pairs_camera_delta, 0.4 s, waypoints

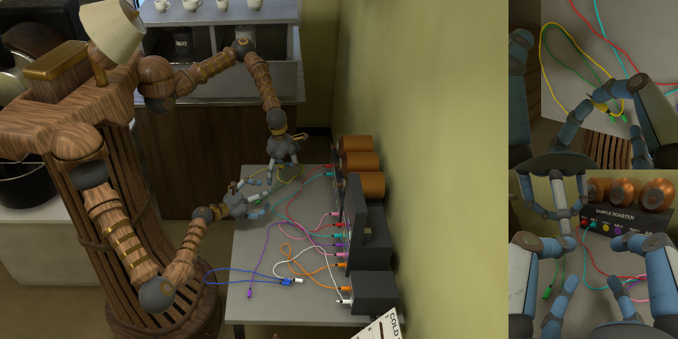R 34 106 1743, 83 -28 48, 35 94 -5, 76, tips 0 -48 179, 48 0 179, 0 48 179, -48 0 179. L 135 -22 1866, 16 64 75, 80 36 -48, 6, tips 0 12 163, 116 0 177, -1 -14 163, -116 0 176. Base. Camera 1328, -5 -77 -64

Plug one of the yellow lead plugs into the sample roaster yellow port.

R: position x=-1 y=+1 z=+50 rotation rx=+1.9 ry=-7.8 rz=-10.8 grip=+1 index index_x=+0 index_y=+0 index_z=+0 middle middle_x=+0 middle_y=+0 middle_z=+0 ring ring_x=-1 ring_y=+0 ring_z=+0 | L: position x=+20 y=+8 z=+6 rotation rx=+0.4 ry=+4.1 rz=+2.9 grip=-6 thumb thumb_x=+0 thumb_y=-25 thumb_z=-24 index index_x=+0 index_y=+0 index_z=+0 middle middle_x=+1 middle_y=+36 middle_z=-38 ring ring_x=+0 ring_y=+0 ring_z=+0
